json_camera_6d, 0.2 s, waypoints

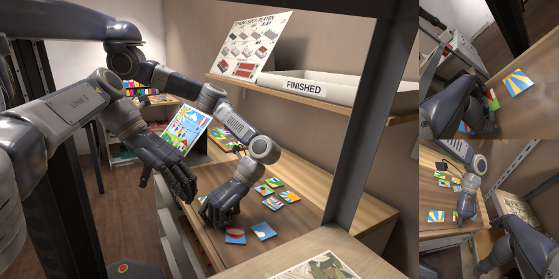R -94 106 478, -1 92 39, 97 11 -23, 96, tips 15 -12 123, 21 106 124, 4 106 125, -13 107 122, -28 104 102. L 30 229 618, -2 92 39, 92 -14 36, 29, tips 16 -16 107, 16 -78 108, 6 -43 74, -10 -40 66, -21 -40 59. Base. Camera 458, 1 -92 -39
{"right": {"position": [-0.094, 0.106, 0.478], "rotation": [0.258, -0.371, 0.892, 0.966, 0.113, -0.233], "gripper": 0.096, "thumb": [0.015, -0.012, 0.123], "index": [0.021, 0.106, 0.124], "middle": [0.004, 0.106, 0.125], "ring": [-0.013, 0.107, 0.122], "little": [-0.028, 0.104, 0.102]}, "left": {"position": [0.030, 0.229, 0.618], "rotation": [-0.385, -0.366, 0.847, 0.923, -0.137, 0.360], "gripper": 0.029, "thumb": [0.016, -0.016, 0.107], "index": [0.016, -0.078, 0.108], "middle": [0.006, -0.043, 0.074], "ring": [-0.010, -0.040, 0.066], "little": [-0.021, -0.040, 0.059]}, "base": [0.000, 0.000, 0.000]}

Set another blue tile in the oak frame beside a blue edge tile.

{"right": {"position": [-0.094, 0.106, 0.479], "rotation": [0.258, -0.371, 0.892, 0.966, 0.112, -0.233], "gripper": 0.096, "thumb": [0.015, -0.012, 0.123], "index": [0.021, 0.106, 0.124], "middle": [0.004, 0.106, 0.125], "ring": [-0.013, 0.107, 0.122], "little": [-0.028, 0.104, 0.102]}, "left": {"position": [0.030, 0.226, 0.617], "rotation": [-0.386, -0.365, 0.847, 0.923, -0.137, 0.361], "gripper": 0.013, "thumb": [0.016, -0.022, 0.106], "index": [0.017, -0.072, 0.107], "middle": [0.006, -0.043, 0.071], "ring": [-0.010, -0.040, 0.063], "little": [-0.020, -0.040, 0.056]}, "base": [0.000, 0.000, 0.000]}
